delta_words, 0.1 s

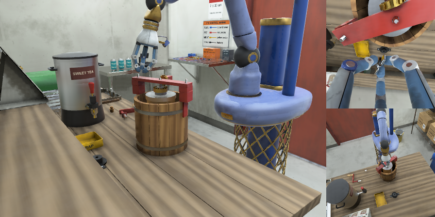R -85 150 967, -24 97 -8, 12 -6 -99, 13, tips 0 -15 147, 11 7 146, -13 8 147. Base. Camera 1266, -1 31 95, 100 2 0

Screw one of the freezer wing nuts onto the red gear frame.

R left 15 up 7 away 51 tipaway 4 ccw 1 tipright 7 close 13t499512494i492495495m511488492 B500500500
